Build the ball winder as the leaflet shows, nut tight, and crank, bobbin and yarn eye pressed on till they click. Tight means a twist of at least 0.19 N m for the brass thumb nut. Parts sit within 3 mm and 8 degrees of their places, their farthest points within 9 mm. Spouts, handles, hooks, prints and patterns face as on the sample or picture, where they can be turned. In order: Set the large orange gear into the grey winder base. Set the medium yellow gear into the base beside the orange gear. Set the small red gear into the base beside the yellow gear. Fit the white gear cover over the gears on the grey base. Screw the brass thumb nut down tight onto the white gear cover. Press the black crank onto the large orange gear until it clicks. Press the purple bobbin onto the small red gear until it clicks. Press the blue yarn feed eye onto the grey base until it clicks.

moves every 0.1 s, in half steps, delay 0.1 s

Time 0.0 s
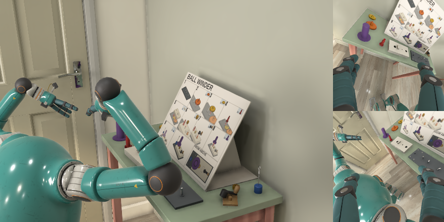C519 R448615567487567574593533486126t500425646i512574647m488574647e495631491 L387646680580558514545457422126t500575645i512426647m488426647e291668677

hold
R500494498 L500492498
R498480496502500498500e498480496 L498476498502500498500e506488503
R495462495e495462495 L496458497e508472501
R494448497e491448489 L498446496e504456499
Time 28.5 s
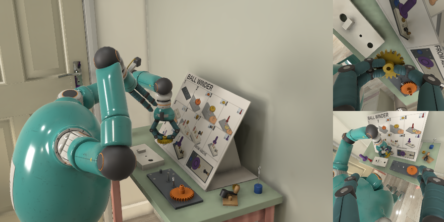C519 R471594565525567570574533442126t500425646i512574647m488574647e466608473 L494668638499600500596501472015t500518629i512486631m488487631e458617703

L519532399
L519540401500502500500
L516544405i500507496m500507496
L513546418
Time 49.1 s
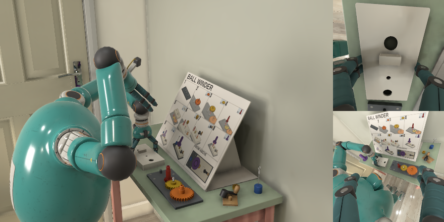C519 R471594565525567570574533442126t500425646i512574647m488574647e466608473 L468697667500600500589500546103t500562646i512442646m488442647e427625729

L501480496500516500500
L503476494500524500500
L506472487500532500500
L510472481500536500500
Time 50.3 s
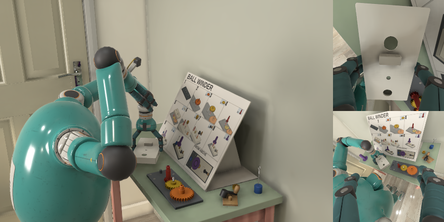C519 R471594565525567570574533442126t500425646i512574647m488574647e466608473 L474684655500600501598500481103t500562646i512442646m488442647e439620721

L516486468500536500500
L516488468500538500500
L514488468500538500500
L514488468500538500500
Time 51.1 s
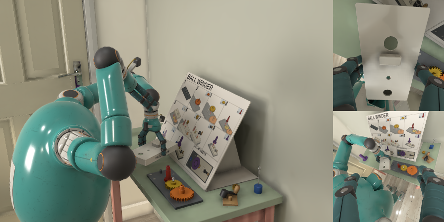C519 R471594565525567570574533442126t500425646i512574647m488574647e466608473 L481679641500600501570501429103t500562646i512442646m488442647e454619709

L516490468500538500500
L514490468500538500500
L514492468500538498500
L516494468498536498500
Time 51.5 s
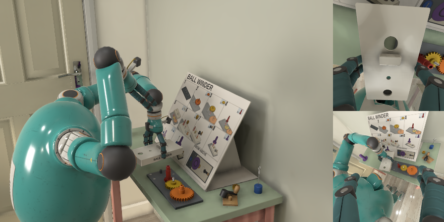C519 R471594565525567570574533442126t500425646i512574647m488574647e466608473 L484677634500600501550501413103t500562646i512442646m488442647e458619704

L516494466500536500500
L516494466500538500500
L516494466500538500500
L516492468500536500500
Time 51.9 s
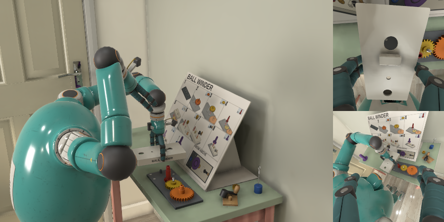C519 R471594565525567570574533442126t500425646i512574647m488574647e466608473 L487675627500600501523500403103t500562646i512442646m488442647e463619698

L516492468500536500500
L516494468500538500500
L516496466500538500500
L516496466500538498500
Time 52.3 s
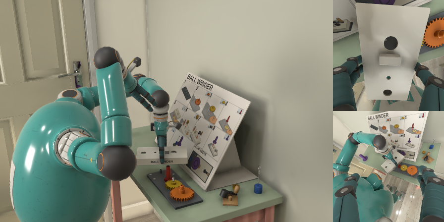C519 R471594565525567570574533442126t500425646i512574647m488574647e466608473 L491674620500600501495501400103t500562646i512442646m488442647e467619691

L516496468500538498500
L516496468500536500500
L516496468500536500500
L516498466500538500500
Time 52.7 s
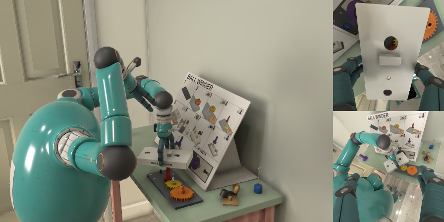C519 R471594565525567570574533442126t500425646i512574647m488574647e466608473 L495673612500600501464501407103t500562646i512442646m488442647e471619681

L516498466500538500500
L516498468500538498500
L516498468500538498500
L516500466500536500500
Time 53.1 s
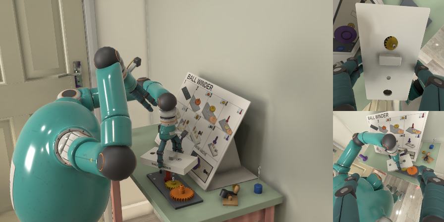C519 R471594565525567570574533442126t500425646i512574647m488574647e466608473 L498673605501600501439501421103t500562646i512442646m488442647e473620674

L516500466500536500500
L516502468500538500500
L516504468500538500500
L516508468500536500500
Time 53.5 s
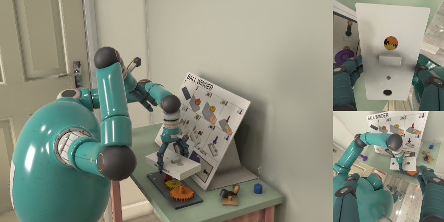C519 R471594565525567570574533442126t500425646i512574647m488574647e466608473 L502673597501600501420501441103t500562646i512442646m488442647e475620666

L513518476500530498500
L508528485500524498500
L503536494
L500536498500504500500
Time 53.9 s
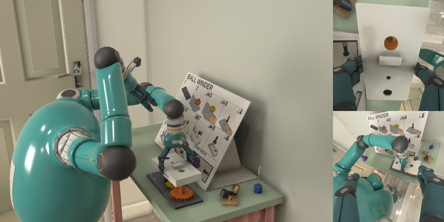C519 R471594565525567570574533442126t500425646i512574647m488574647e466608473 L504677593501600501409501458103t500562646i512442646m488442647e475622662

L500522500
hold
L500500500
hold
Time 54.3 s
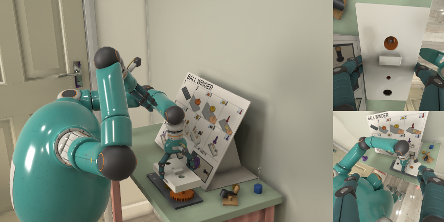C519 R471594565525567570574533442126t500425646i512574647m488574647e466608473 L504682593501600501409501459103t500562646i512442646m488442647e475625662

hold
L500504498498500502500
L498508498
L498510498
L500510500
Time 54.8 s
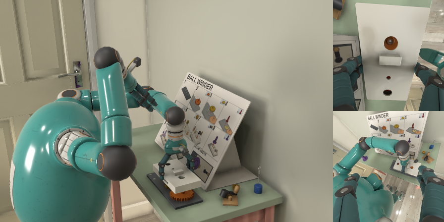C519 R471594565525567570574533442126t500425646i512574647m488574647e466608473 L504683592500600500409500459103t500562646i512442646m488442647e475625662

L500510500
L500510500
L500510500
L500512500
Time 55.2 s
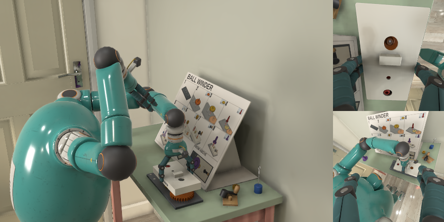C519 R471594565525567570574533442126t500425646i512574647m488574647e466608473 L504685592500600500409500459103t500562646i512442646m488442647e475627662

L500512500
L500510500
L500510500
L500510500
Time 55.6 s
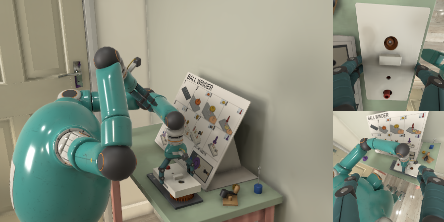C519 R471594565525567570574533442126t500425646i512574647m488574647e466608473 L504687592500600500409500459103t500562646i512442646m488442647e475628662

L500510500
L500510500
L500510500
L500510500
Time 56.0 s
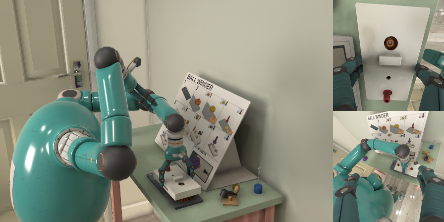C519 R471594565525567570574533442126t500425646i512574647m488574647e466608473 L504690592500600500409500459103t500562646i512442646m488442647e475630662

L500512500
L500512500
L500510500
L500510500
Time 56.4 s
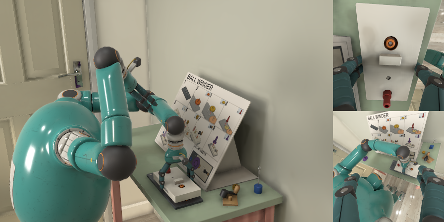C519 R471594565525567570574533442126t500425646i512574647m488574647e466608473 L504692592500600500409500459103t500562646i512442646m488442647e475631662

L500510500
L500510500
L500510500
L500512500
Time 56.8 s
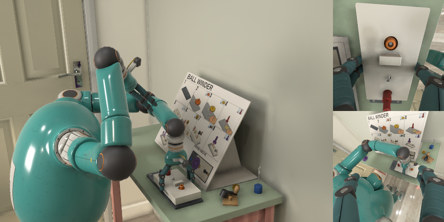C519 R471594565525567570574533442126t500425646i512574647m488574647e466608473 L504694592500600500409500459103t500562646i512442646m488442647e475632662

L500512500
L500516500
L500500500
hold
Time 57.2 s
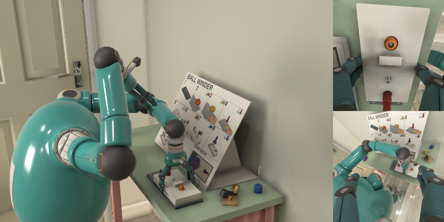C519 R471594565525567570574533442126t500425646i512574647m488574647e466608473 L504695592500600499409500459103t500563645i512442646m488442646e475632662

hold
hold
hold
hold
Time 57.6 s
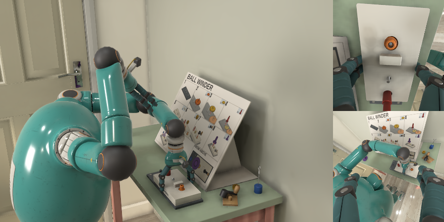C519 R471594565525567570574533442126t500425646i512574647m488574647e466608473 L504695592500600500409500459103t500563645i512442646m488442646e475632662

L502502500
hold
L504502501
hold
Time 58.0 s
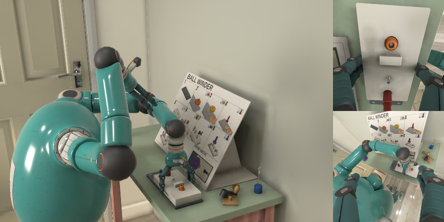C519 R471594565525567570574533442126t500425646i512574647m488574647e466608473 L504695592500600500409500459103t500563645i512442646m488442646e475632662

L500504500
hold
L500504500
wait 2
R520504497499506508500t500508500i500492500m500492500 Lt500490502i500508501m500507501
R540512495500512516500t500512500i500488500m500488500 L500502500t500501500i500500501m500501500
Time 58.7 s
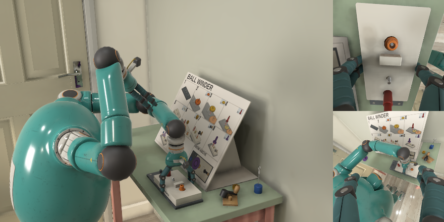C519 R472594565525567570574533442126t500425646i512573647m488573647e466608473 L504695592500600500409500459104t500563645i512442646m488442646e475632662

R549532492499518522500t500511500i500489500m500489500 Lt500502500i500499500m500499500
R551552487499524526500t500508499i500490499m500490499 Lt500502500i500498500m500497500
R547564488498526529500t500507500i500489500m500489500 L500500500t500503500i500497500m500496500
R543568490498526529500t500506500i500489500m500489500 L500496500t500506500i500492500m500492500
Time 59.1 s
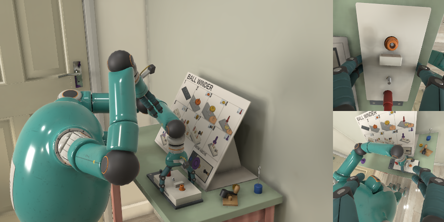C519 R482602563523571566558545432102t500439646i512558647m488558647e469616473 L504695592500600500409500459109t500566645i512440646m488439646e475633662

R542568495498526529500t500506500i500488500m500488500 L498478500i500491500m500492500
R542570499497526527500t500507500i500489500m500489500 L499462504t500496501i500506500m500506500
R543570503495528527500t500508500i500489500m500489500 L503446522500494500500t500483500i500512500m500513500
R543568505495528527500t500508500i500488500m500488500 L504440546502486500500t500484500i500512500
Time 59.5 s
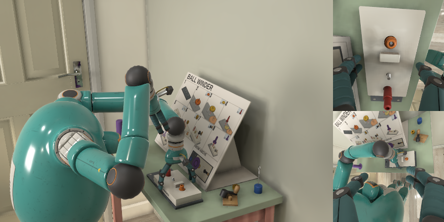C519 R490615562520576561536553423083t500446646i512546647m488546647e470622472 L504691593500600500409500459119t500570645i512434647m488434646e475630662

R545566506495528527500t500509500i500488500m500488500 L493444569504480498500i500512500m500512500
R548566510497528525500t500509500i500488500m500488500 L479450585506478497500t500496500i500512500m500513500
R548564514495530523500t500509500i500495500m500495500 L468458595506478497500t500497500i500512500m500513500
R548562516495530523500t500511500i500495500m500495500 L462464598506478497500t500495500i500512500m500513500
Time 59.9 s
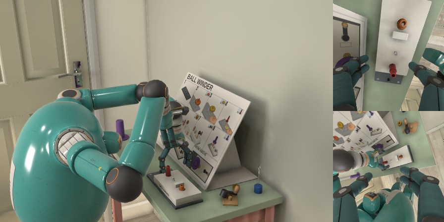C519 R500630563516582556508555417058t500457646i512532647m488532647e470623472 L503679606502600502415503448086t500554645i512451647m488451646e473623675

R551560518495530523500t500512500 L458470598506478497500t500493500i500505500m500505500
R553562519495530523500t500503499i500496499m500496499 L456474596506478497500t500491500i500505500m500505500
R553560519493530523500t500513497i500488497m500488497 L456476594506478497500t500490500i500504500m500503500
R553558521493530523500t500504499i500497499m500497499 L454478595506478497500t500490500i500504500
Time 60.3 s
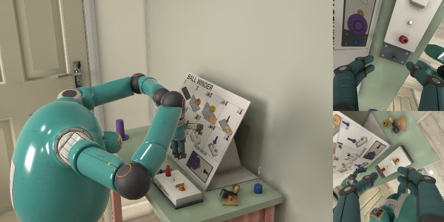C519 R511644567512586549480551416042t500468646i512527647m488527647e476624476 L494672628504600506425507434069t500547645i512460647m488461646e465618694

R554556525493532521500t500513497i500492498m500492498 L452480595504478498500t500499500i500504500m500504500
R554554525492532519500t500498501i500506501m500506501 L450482597504478498500t500494499i500508499m500507499
R554552527492532519500 L450482597505478495500t500497500i500502500m500502500
R556552527492532519500 L450484593505478495500t500490499i500505500m500505500
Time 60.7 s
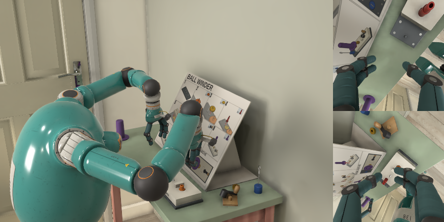C519 R524657572507591541450539423030t500476644i512522645m488522645e489633488 L482667651506599511439512422054t500538645i512467646m488467646e446614715

R558552529492532517500i500503501m500503501 L448486594503478496500t500500501i500497501m500497501
R556550531492534517500 L446486594503478496500t500502500i500497500e395480558
R557548533492534517500 L446486594503478496500e385478549
R558548531490534515500 L446488594503478496500m500498500e380478538
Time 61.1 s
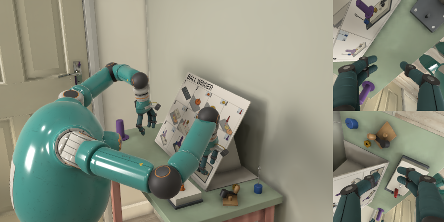C519 R536669579503594535428526436038t500472645i512527647m488527647e498638500 L471664672509599515453517413053t500536645i512466647m488466647e423610728

R559544533490532515500 L444488594505478493500i500499500
R557548535490532515500 L444492594503478494500
R559544535490534513500 L444490594503478494500
R559542535490534513500 L441492592503478494500
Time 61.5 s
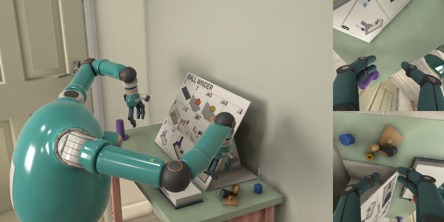C519 R549679586499596528412512455038t500472645i512527647m488527647e505640516 L459662692511598518469521407055t500537645i512465647m488464647e394606732

R552538531491530511500 L439492591503478494500
R546532528491526509500 L437494591503478494500
R535524522493522507500 L435496589503478494500
R524516515495514505500 L435498587505478491500e390482446
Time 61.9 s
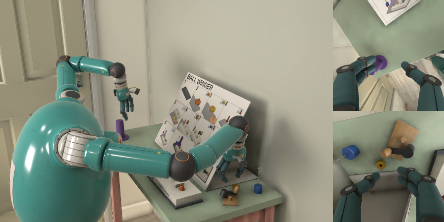C519 R560686592496598522403501474038t500472645i512527647m488527647e508640532 L445660712512597522486524404055t500537645i512465647m488464647e365600724

R513508506498508500500 L438500579503480492500
L446500566503484494500
R500502498500500500500 L458502548501488496500
L472502530502492498500
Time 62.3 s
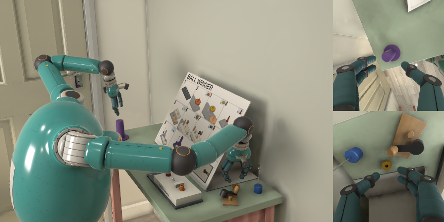C519 R562688593496598520402500479038t500472645i512527647m488527647e508640534 L433660728514596526500526403055t500537645i512465647m488464647e349598714

L484502516502494498500
hold
hold
hold
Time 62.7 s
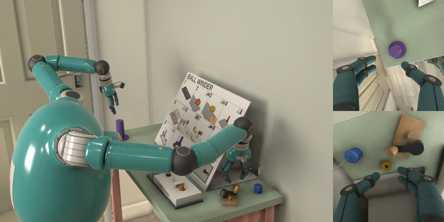C519 R562688593495598520402500479038t500472645i512527647m488527647e508640534 L430660731515595527504526404055t500537645i512465647m488464647e347597712

R508506499
R512514496
R508532497
R502548500t500503500i500496500m500496500
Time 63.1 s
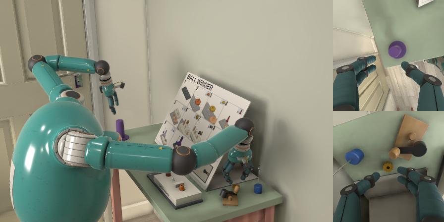C519 R564689593495598520402500479038t500472645i512527647m488527647e508640535 L430660730515595527504527404055t500537645i512465647m488464647e347597712

R500542500t500504500i500495500m500495500
R502524500t500504500i500495500m500495500
R500510500t500504500i500495500m500495500
R500506500t500504500i500495500m500495500
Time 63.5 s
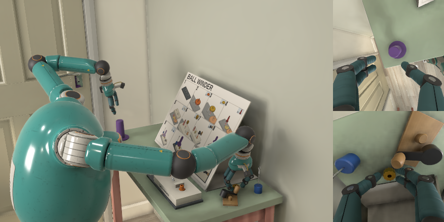C519 R564697593495598520402500479029t500476645i512522647m488522647e508644536 L430660730515595527504527404055t500537645i512465647m488464647e347597712

R500502500t500504500i500495500m500495500
Rt500504500i500495500m500495500
Rt500499500i500495500m500495500
Rt500503499i500497499m500497499
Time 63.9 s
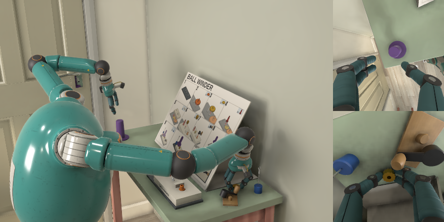C519 R564698593495598520402500479022t500479646i512519647m488518647e508644536 L430660730515595527504527404055t500537645i512465647m488464647e347597712

Rt500510496i500493497m500494497
Rt500517494i500490496m500490496
R500498500i500489496m500489496
R500486500t500515494
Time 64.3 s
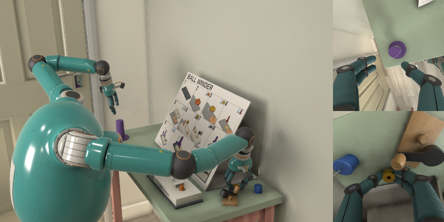C519 R564698593495598520402500479020t500480645i512517646m488517646e508644536 L430661730515595527504527404055t500537645i512465647m488464647e347597712

R500470500t500512496i500490497m500490497
R500448500t500510496i500492497m500492497
R498438496500498500500
R483446480500486498500
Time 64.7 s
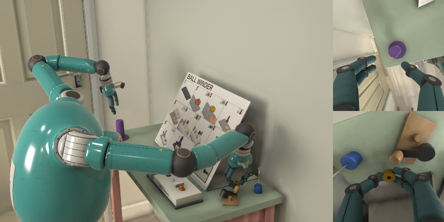C519 R564690593496598520402500479019t500481645i512517646m488517646e508639535 L430660730515595527504527404055t500537645i512465647m488464647e347597712

R465466460498472498500
R451478452496466499500
R444480457498464498500
R439482468498462500500t500511496
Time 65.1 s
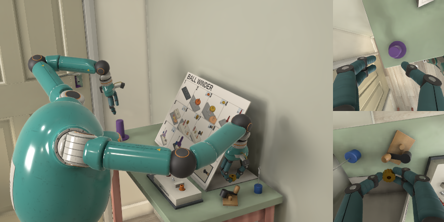C519 R556682585494598517408501460019t500480645i512517646m488517646e506638522 L430660730515595527504527404055t500537645i512465647m488464647e347597712

R435482478498462500500e488504457
R432484493498464500500t500512496i500491497m500491497
R430486501498464500500t500514495i500490496m500490496
R431488513498462502500t500512496i500491497m500491497e496484486
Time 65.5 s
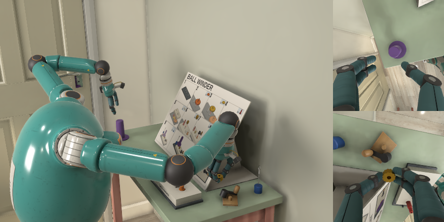C519 R543679581491599514421501439019t500481645i512517646m488517646e505638515 L430661730515595527504527404055t500537645i512465647m488464647e347597712

R432492521498462502500t500510497i500492498m500492498e501480496
R435494529498464502500e505490507
R436496535498464502500e506498517
R438498538500464502500i500492497m500492497e507486521
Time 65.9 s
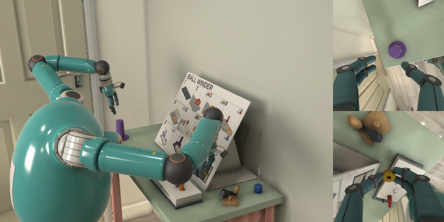C519 R526678586486599508444499417020t500481645i512517647m488517647e505636515 L430661730515595527504527404055t500537645i512465647m488464647e347598712

R439502540501462504500e507484525
R439508540501462504500t500511496i500491497m500491497
R443512540501464504500i500492497m500492497
R446514535501468504500
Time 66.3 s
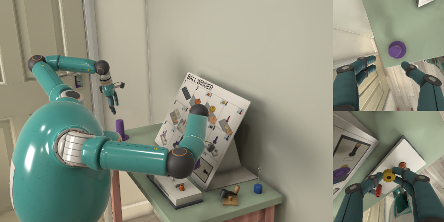C519 R513679594483598504469499405019t500480645i512517646m488517646e507635522 L430660730515595527504527404055t500537645i512465647m488464647e347597712

R453514526502472504500
R464514517502480504500
R475512507500486502500
R488506504500492502500
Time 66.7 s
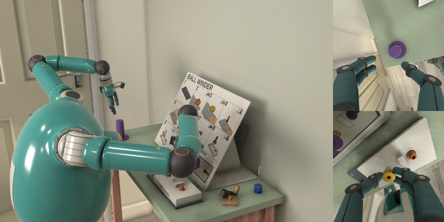C519 R503682599480598501487499401019t500480645i512517646m488517646e507637526 L430661730515595527504527404055t500537645i512465647m488464647e347597712

hold
R500500500
hold
hold
R498504502500500498500
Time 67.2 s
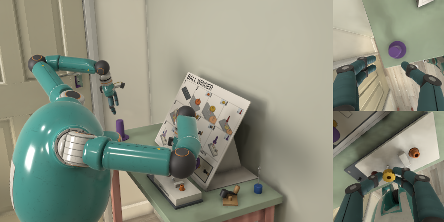C519 R502682599479598501490499401019t500480645i512517646m488517646e507637526 L430660730515595527504527404055t500537645i512465647m488464647e347597712

R496508502498500496500
R496508502
R496508502498500498500
R498510500
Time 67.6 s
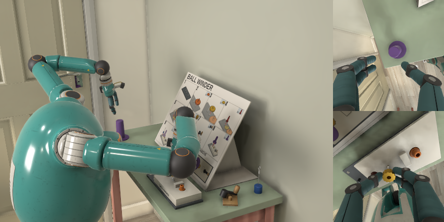C519 R502683600481598500490498401019t500480645i512517646m488517646e507638526 L430660730515595527504527404055t500537645i512465647m488464647e347597712

R500510500
R500510500
R500510500
R500510500
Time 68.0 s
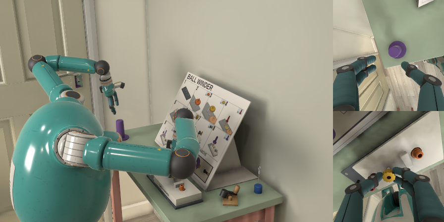C519 R502686600481598499490497401019t500480645i512517646m488517646e507639527 L430660730515595527504527404055t500537645i512465647m488464647e347597712

R500512500
R500512500
R500510500
Rt500511496m500491497
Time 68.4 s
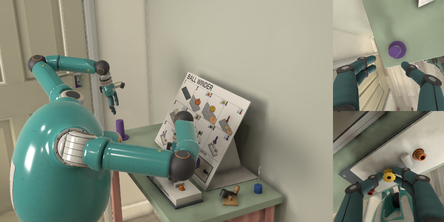C519 R502688600481598500490498401019t500481645i512517646m488517646e507640527 L430660730515595527504527404055t500537645i512465647m488464647e347597712

Rt500513496i500490497m500490497
Rt500514494i500489496m500489496
Rt500515494i500488496m500488496
R500506500500508500500
R500506498500542498500
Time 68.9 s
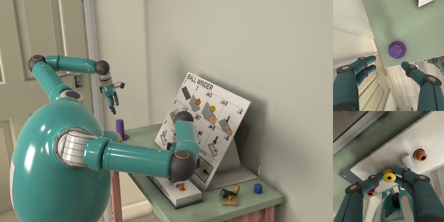C519 R502688600481598500488498401019t500482645i512517646m488517646e507640526 L430661730515595527504527404055t500537645i512465647m488464647e347597712

R499506496500580498500
R499506496500600500500
R499506496500604500500
R499506496498604500500
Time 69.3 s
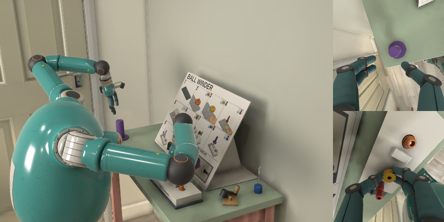C519 R502688600486598511429498429019t500482645i512517646m488517646e505641519 L430661730515595527504527404055t500537645i512465647m488464647e347597712

R498508498498596500500t500511496i500491497m500491497
R498506498498562498500t500504499i500497499m500497499
R496504499496524497500t500499500i500501500m500501500
R490502497489504495500t500498500i500502500m500502500
